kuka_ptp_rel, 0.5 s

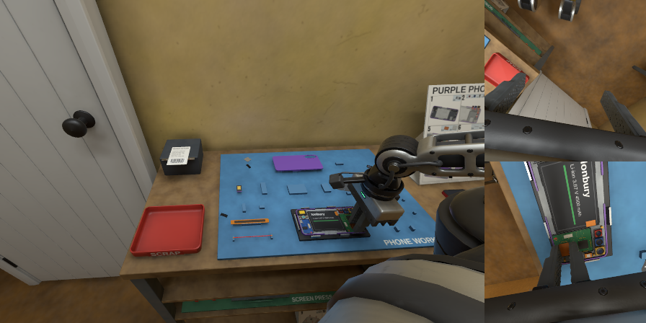R joints 66 117 -97 131 -102 61 -42, 189 -444 41, 0 0 -100, 85 -52 0, 13. L joints 115 47 -80 124 -59 102 -97, 300 150 306, 0 0 -100, 0 100 0, 110. Torso joints 413. Base. Head -35 39. Camera 110 -49 476, 63 -44 -64, -57 -82 0

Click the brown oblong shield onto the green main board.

R: PTP_REL {A1 -0.12, A2 -0.27, A3 -0.19, A4 -0.21, A5 -0.15, A6 -0.28, A7 0.10}
R: GRIP(28.2)
